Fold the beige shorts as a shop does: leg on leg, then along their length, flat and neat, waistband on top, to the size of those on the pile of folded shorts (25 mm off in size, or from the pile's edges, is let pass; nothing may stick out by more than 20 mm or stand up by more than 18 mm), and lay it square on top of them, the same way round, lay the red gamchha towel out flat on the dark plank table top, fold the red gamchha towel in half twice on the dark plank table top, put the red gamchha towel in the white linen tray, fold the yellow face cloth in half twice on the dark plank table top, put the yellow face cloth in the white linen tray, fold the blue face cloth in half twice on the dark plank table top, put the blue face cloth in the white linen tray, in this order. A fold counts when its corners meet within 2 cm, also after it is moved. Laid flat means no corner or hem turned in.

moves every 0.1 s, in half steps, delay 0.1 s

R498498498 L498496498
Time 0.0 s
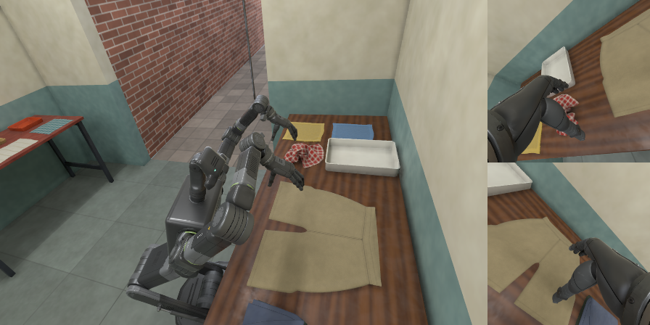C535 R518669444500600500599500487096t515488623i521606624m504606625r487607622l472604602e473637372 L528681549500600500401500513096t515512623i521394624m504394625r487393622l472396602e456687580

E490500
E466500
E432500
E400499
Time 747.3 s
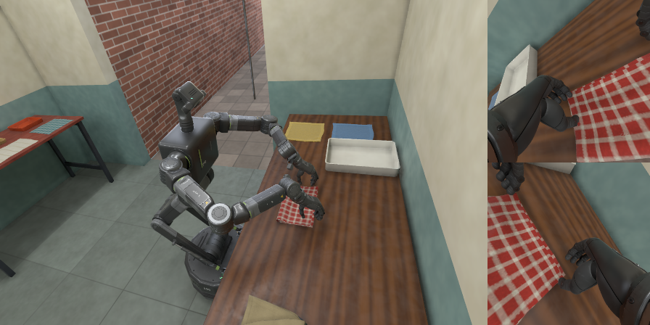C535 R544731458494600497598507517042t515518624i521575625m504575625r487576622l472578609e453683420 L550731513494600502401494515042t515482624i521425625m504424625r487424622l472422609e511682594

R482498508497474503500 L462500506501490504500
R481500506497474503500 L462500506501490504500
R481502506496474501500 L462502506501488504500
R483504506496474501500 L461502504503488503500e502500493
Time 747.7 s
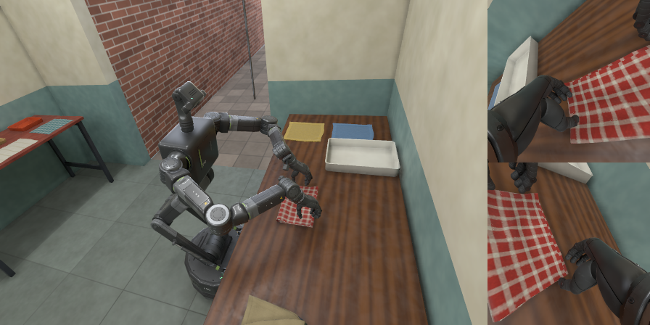C535 R541731459493600494593509535042t515518624i521575625m504575625r487576622l472578609e452682419 L543731515491600503401491508042t515482624i521425625m504424625r487424622l472422609e511683594

R483504506497474503500 L462504506503488503500
R484504508497474503500 L462504506501488504500
R482506508499474503500 L462508506501488504500
R482508508499472503500 L462508506501488504500
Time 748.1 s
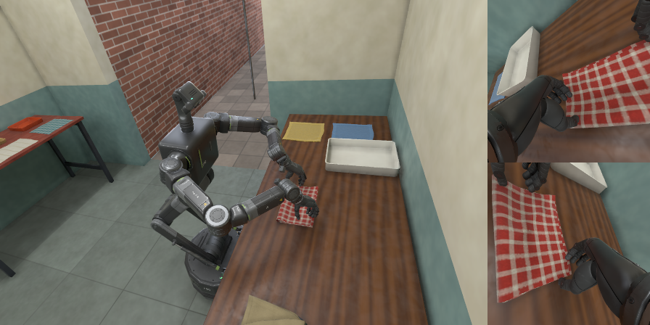C535 R538732460493599490585511551042t515518624i521575625m504575625r487576622l472578609e451683419 L535732515489599503401489500042t515482624i521425625m504424625r487424622l472422609e511684594

R481508506496472501500 L462508506503488503500
R483508506496474501500 L464508506503486503500
R485508507498478501500 L470508506501488504500
R489506504499484503500 L478506505501492502500
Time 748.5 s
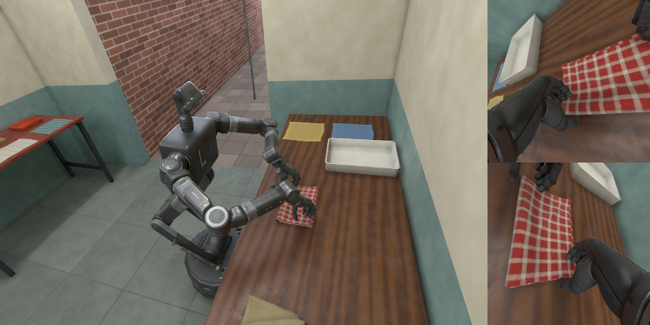C535 R534734461494599487575513565042t515518624i521575625m504575625r487576622l472578609e450684418 L528734516486599503401487490042t515482624i521425625m504424625r487424622l472422609e510686592

L489502504
hold
hold
R499502503 L498504501
R499508503 L498508501
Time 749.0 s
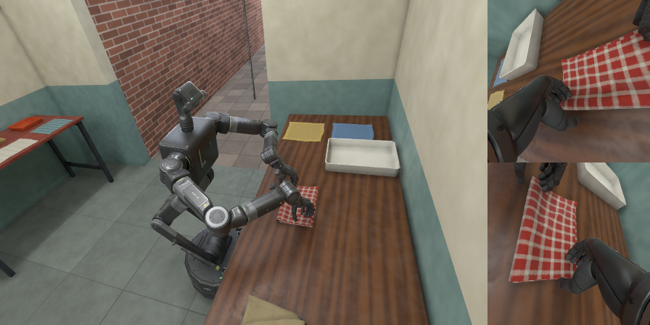C535 R534735462493599486571514569042t515518624i521575625m504575625r487576622l472578609e451684419 L526735517486599503402486488042t515482624i521425625m504424625r487424622l472422609e510688592

R498512501 L496512501
R498512501 L498512501
R498510501e500498500 L498512501
R498510501501500497500 L498512501
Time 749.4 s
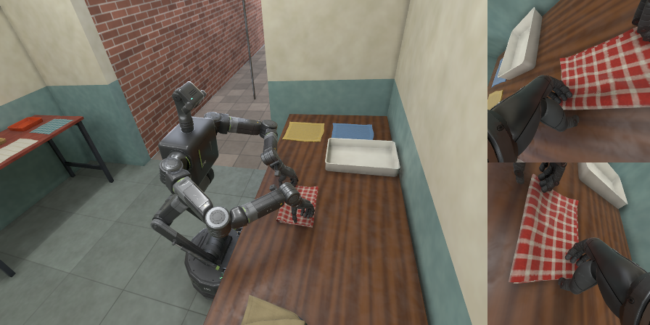C535 R534737462493599486571514569042t515518624i521575625m504575625r487576622l472578609e450686419 L526737517486599503402486488042t515482624i521425625m504424625r487424622l472422609e510689592

R500504500
hold
hold
hold
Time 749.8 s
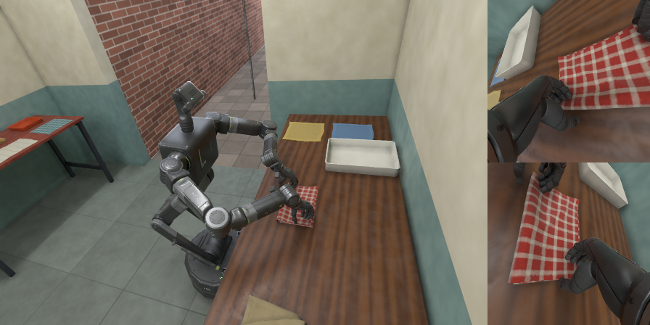C535 R534739462494599487571513569042t515518624i521575625m504575625r487576622l472578609e450686419 L526739517486599503402486488042t515482624i521425625m504425625r487424622l472422609e509690592

hold
R498498501
R498500501 L498500501
R498502501
R498502501 L498502501
R498502501
R498502501 L499500503
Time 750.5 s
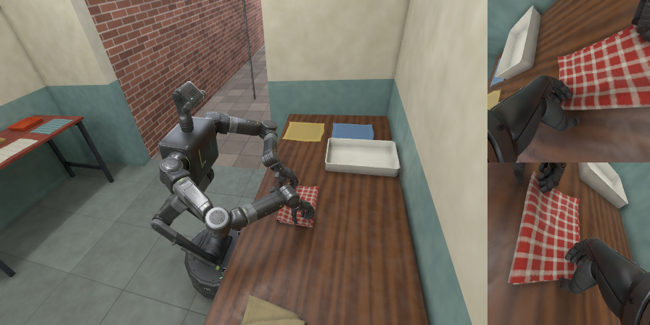C535 R534740462494599487571513569042t515518624i521575625m504575625r487576622l472578609e450686419 L526739517486599503402486488042t515482624i521425625m504425625r487424622l472422609e509690592

R498504501 L499500503
R498504501
Ri499501500 L498502501
hold
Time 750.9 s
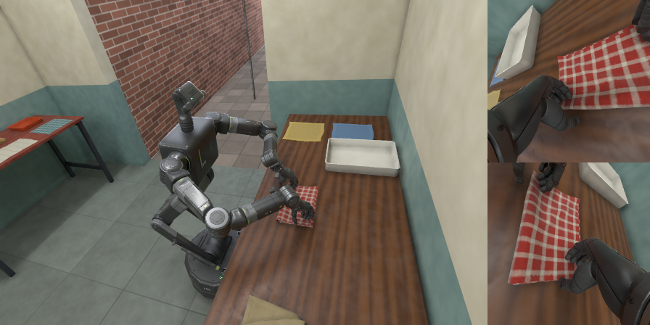C535 R534740462495599487571513569042t515518624i521575625m504575625r487576622l472578609e450686419 L526740517486599503402486488042t515482624i521425625m504425625r487424622l472422609e509690592

Ri499502501 Li500499500
R497504499i500502501m499501500 L498500501501500502500
Rm499501501
R497504499 Lm500499500
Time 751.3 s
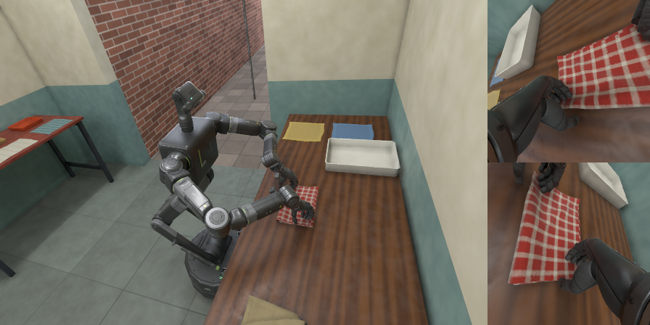C535 R534740462495599487571513569042t515518624i521575625m504575625r487576622l472578609e450686419 L526740517485599503402486488042t515482624i521425625m504425625r487424622l472422609e509690592

Rm500501500
hold
R496504499498502501500i500503500 L501500502500502500500
R492502501498506501500 L503500503500506500500
R485502501499512503500m501500500 L508502506500510500500i499499501
R480504502499518503500 L513502508500516500500
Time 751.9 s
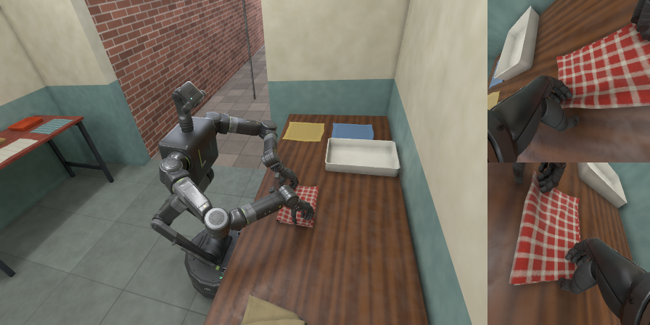C535 R533740462495599487573513567043t515518624i521576625m504576625r487576622l472578609e449686418 L527740517485599504401486491042t515482624i521426625m504424625r487424622l472422609e509690592

R476504504499520503500 L517502507500520500500
R475502506498522501500i501500501 L518502509500522500500i500495501
R475502506499522503500 L520502508500520500500m500499501
R475504506501522502500 L519502506500522500500i501494501
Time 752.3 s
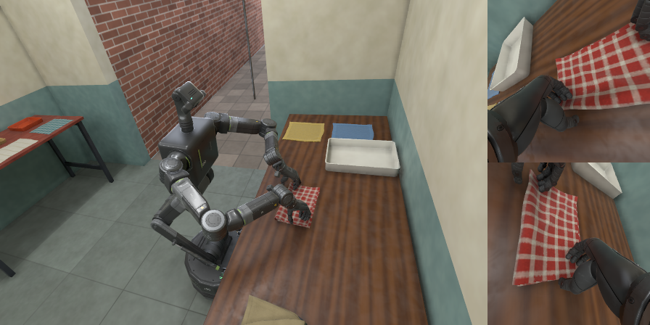C535 R529740463493599488581513557044t515518624i521578626m505576625r487576622l472578609e447686416 L530740518486599506401486504041t515482624i520427625m504424625r487424622l472422609e509689595

R475504506501522502500i500498500 L520504504500522500500i501493500
R475504508499520503500 L520504504500522500500m501500500
R476502510499520503500i500497500 L520504504501520502500i501493500
R476502510499522503500 L520502504501520502500m500499500
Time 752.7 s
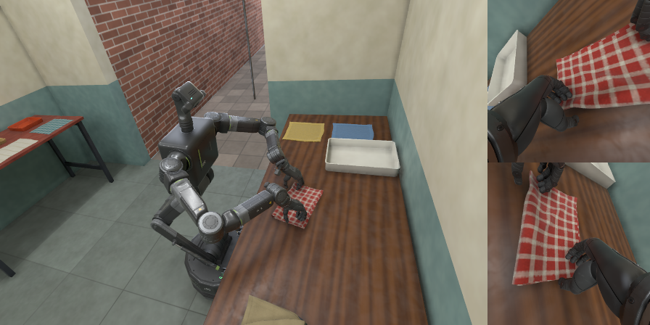C535 R525740464491599489588513545044t515518624i521577626m505576625r487576622l472578609e444687414 L534740519488599507403486518042t515482624i521426625m504424625r487424622l472422609e509688599

R478504509499520503500 L516502503500520500500i500493501m499499500
R482502508499516503500i501498499 L513504502500516500500
R487502506500510500500 L509504503500510500500
hold
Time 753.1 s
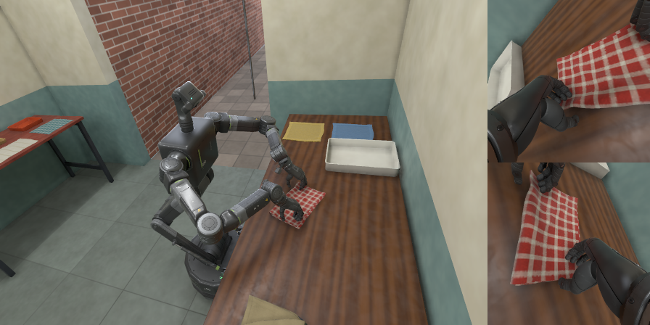C535 R522740466489599490593513533043t515518624i521575625m505576625r487576622l472578609e443687413 L537740519488599509405486530043t515482624i521425625m504424625r487424622l472422609e509687601

Rm499500500 Lm500501500
R496500501499500503500 L499504503
hold
hold
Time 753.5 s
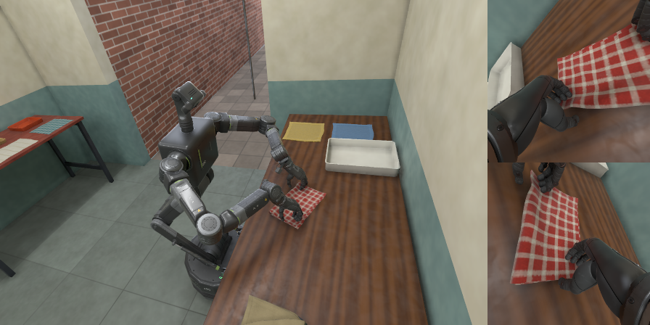C535 R521740466489599490594513532043t515518624i521575625m504576625r487576622l472578609e442688413 L538740519489599509406487531042t515482624i521424625m504424625r487424622l472422609e509686601

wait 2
Li501494501
R498500501500502500500i499500501m500500501 L499504503503500501500
R494502502500506500500 L503504501503504501500
R489502506500510500500 L509504501501510502500
R482502510501516502500 L515502499501518502500i500494500
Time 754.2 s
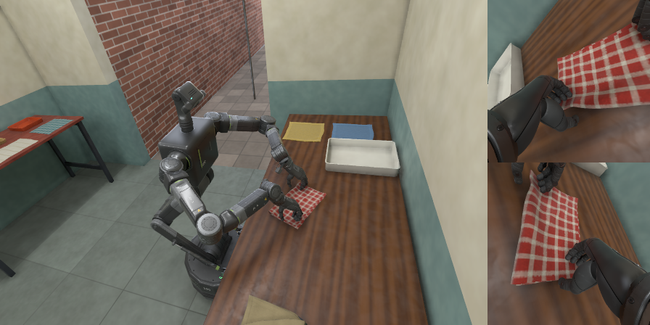C535 R521740466489599491594513530043t515518624i521575626m504576626r487576622l472578609e442688413 L538740519489599509406487532042t515482624i521424626m504424625r487424622l472422609e509686601

R479502513499522503500 L519504500501522502500
R478502516499524503500i501500500 L521504499500524500500
R477502518500524500500m501499499 L522502497500524500500
R477502518500524500500 L522502497502524499500
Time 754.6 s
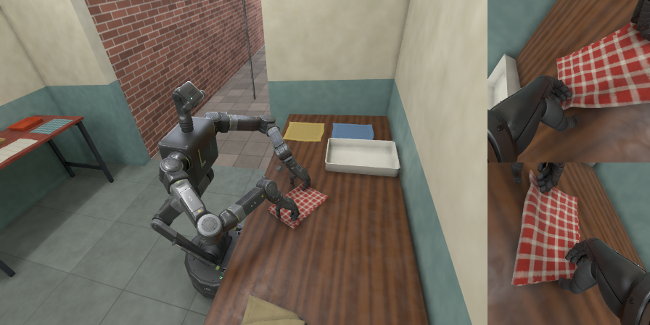C535 R518740468488599492598513517043t515518624i521576626m504576626r487576622l472578609e442689414 L542740518490599511412486546042t515482624i521424625m504425625r487424622l472422609e509686602

R479502520501524502500 L522502495503524501500m500499500
R481502519501524502500 L521504493500524500500
R482500521501524502500m499501500 L521502493500524500500
R482500521499524503500i501499499 L518502492500524500500
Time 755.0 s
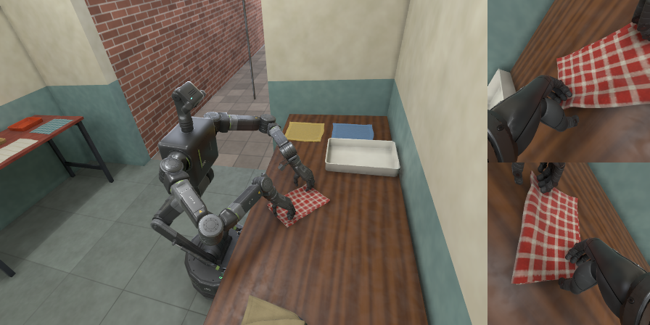C535 R514740472487599495599513500043t515518624i521576626m505575625r487576622l472578609e443691415 L547740517492599512421486559043t515482624i521424625m504424625r487424622l472422609e509685602

R482502523499524503500 L518502492501524502500
R482500523500524500500 L518502490501524502500i500495501
R484500522500526500500i500499500 L518502490500526500500
R485500524501526502500 L517504488502526499500
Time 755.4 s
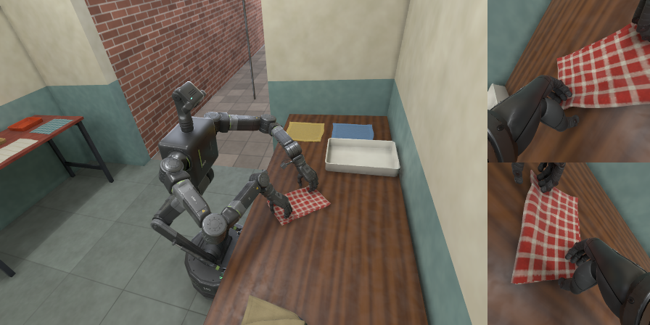C535 R511740476486599497598513484043t515518624i522576625m504576625r487576622l472578609e445693418 L550740515494599513431486571043t515482624i521423625m504424625r487424622l472422609e510684600

R487500523501524502500 L516504486502526499500i500496501
R487500525500524500500 L516504486500524500500
R489500525500524500500 L516504486500524500500
R489500525500524500500i500499501m501500501 L516504484500524500500i500495500
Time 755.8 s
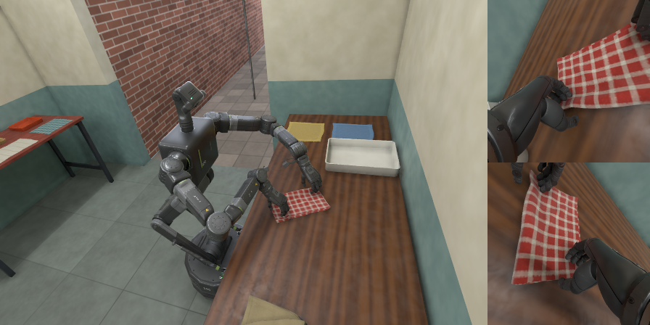C535 R509740481486599499594513468043t515518624i521576625m504576625r487576622l472578609e448696422 L554740513497599514444487582043t515482624i521425626m504424625r487424622l472422609e510684597

R491500524501524502500 L513504483502524499500
R493502523499524503500 L513502483503524501500
R494502525499524503500i499499500 L513502483503526501500
R494502525500524500500 L513502483500526500500
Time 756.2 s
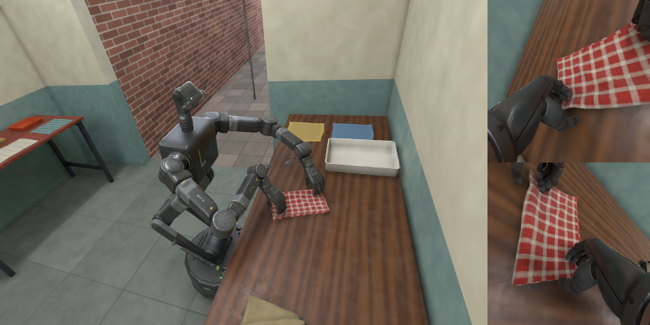C535 R508740485486599501587513452043t515518624i521576626m505576626r487576622l472578609e452699428 L557740509499599515458486590043t515482624i521424625m504424625r487424622l472422609e511684593

R494502525500524500500 L511504482500524500500
R495500525501524502500m499500499 L510504480502524499500
R496500527501524502500 L508502480502524499500
R498502526501524502500 L508502479502526499500m500501500
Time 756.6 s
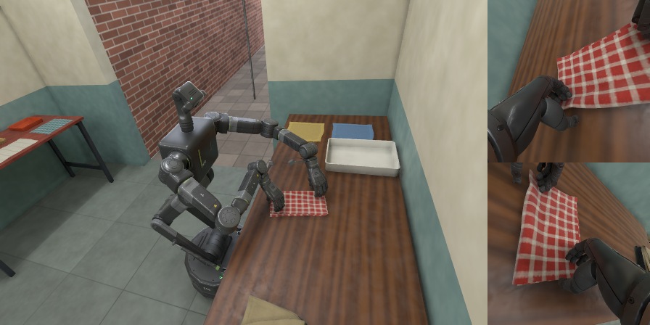C535 R507740490486599504578513439043t515518624i520576626m504576625r487576622l472578609e456701434 L560740506501599515474486596043t515482624i521424625m504424625r487424622l472422609e511684587

R500500525500522500500i501499499 L508502480500524500500
R499500521500518500500 L504504482500520500500
R499500515500514500500 L502504487500514500500
Ri501500500 L500502494502508499500
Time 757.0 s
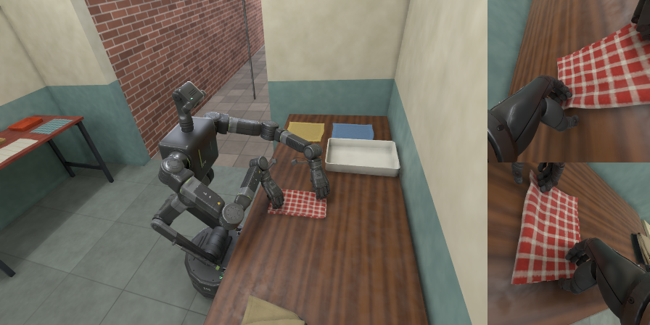C535 R507740495487599505568513428043t515518624i521575625m504576625r487576622l472578609e459704441 L562740502503599514488487598042t515482624i521424625m504425625r487424622l472422609e511684580

R499500503
hold
hold
Ri500500501e506484492
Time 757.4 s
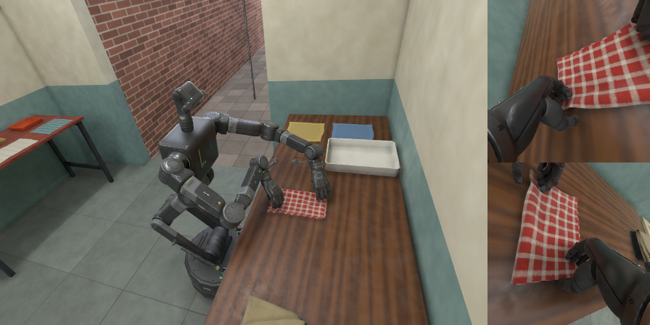C535 R507740495487599506567513427043t515518624i522575625m504576625r487576622l472578609e459704443 L562740502504599514491486599042t515482624i521424625m504425625r487424622l472422609e511684578

Li501495500 B497500500
Rm501500501 B494500500
hold
B497500500
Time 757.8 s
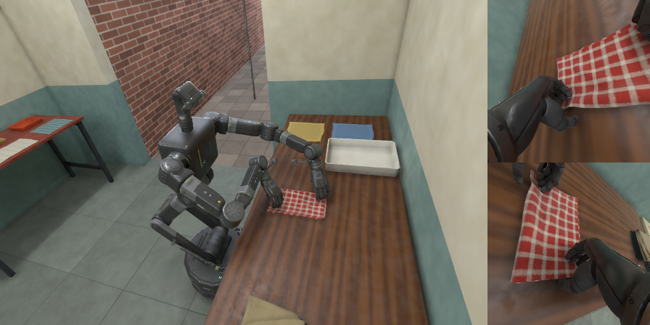C535 R506740496487599506567513427043t515518624i522576626m504576625r487576622l472578609e459702442 L561740502504599514490487599043t515482624i521422625m504425625r487424622l472422609e510684578

Ri499499500
Li500499501 B498500500
Rm499500499 Li500500501 B498500500
Li500500501 B496500500
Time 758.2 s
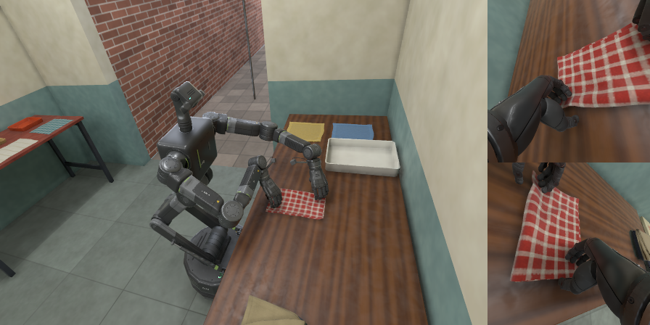C535 R505740496487599506567513427043t515518624i521576626m505575626r487576622l472578609e458702443 L560740502504599514490487599044t515482624i521422626m504425625r487424622l472422609e509684579

L494504502i500501500 B495500500
B494500500
Ri500499499 Li501501500 B494500500
Li501501500 B493500500
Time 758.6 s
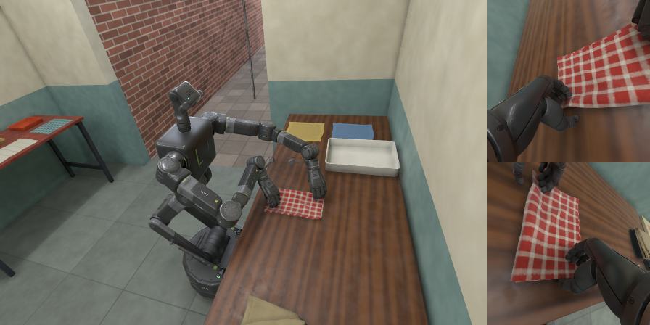C535 R503740497487599506567513427043t515518624i521576626m504575625r487576622l472578609e457702443 L558740503504599514490487599043t515482624i521423626m504425625r487424622l472422609e508684579

B493500500
Ri500499500 Li501501500m500499500 B492500500
B491500500
Li500501500 B490500500
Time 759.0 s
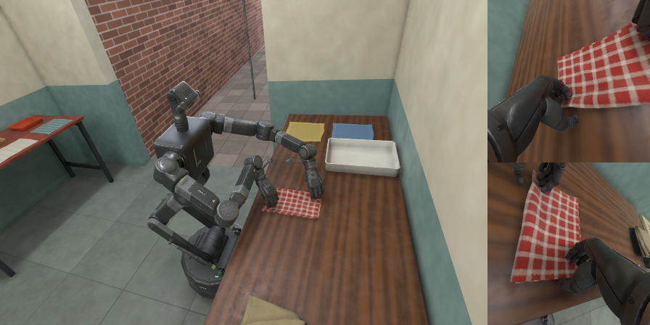C535 R500740498487599506567513427043t515518624i521576625m504575625r487576622l472578609e454702444 L555740504504599514490487599043t515482624i521424625m504425625r487424622l472422609e505684580

B490500500
B490500500
B490500500
B490500500
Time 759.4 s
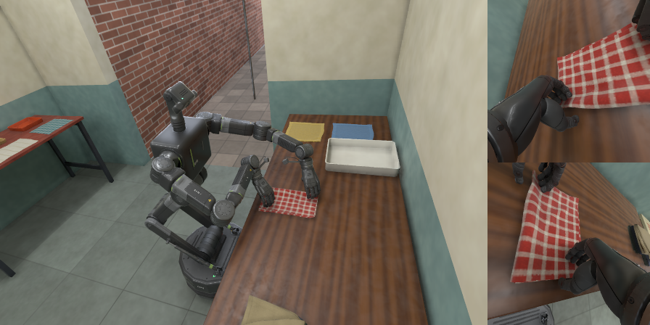C535 R496740499487599506567513427043t515518624i521576625m504575625r487576622l472578609e449702446 L551740505504599514490487599042t515482624i521424625m504424625r487424622l472422609e501684582

Ri500499501 B489500500
B489500500
B489500500
Ri500498500 Li501500500 B489500500
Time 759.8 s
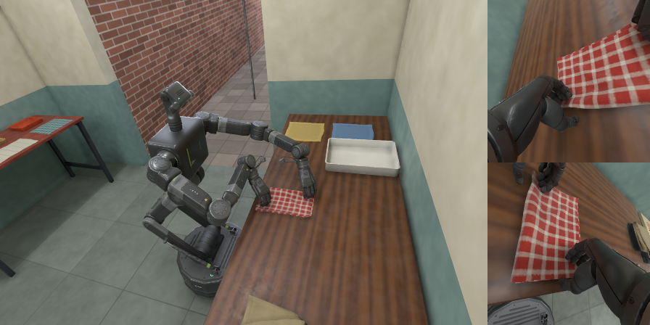C535 R491740500487599506567513427043t515518624i521576626m504575625r487576622l472578609e445702447 L546740507504599514490487599042t515482624i521425625m504424625r487424622l472422609e496684583

B489500500
B490500500
B490500500
B490500500
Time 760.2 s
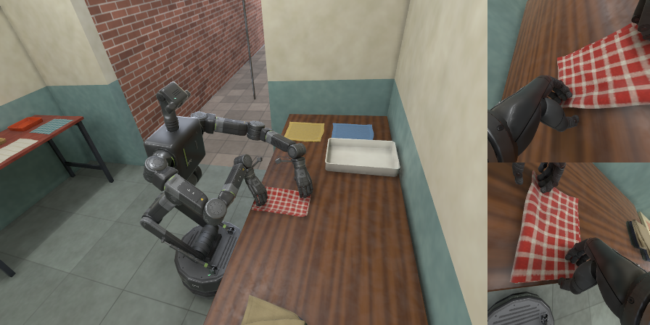C535 R487740502487599506567513427043t515518624i521575626m504575625r487576622l472578609e441702448 L542740508504599514490487599042t515482624i521425625m504424625r487424622l472422609e492684585

B490500500
B491500500
Lm501499501 B491500500
Ri500500499 B492500500
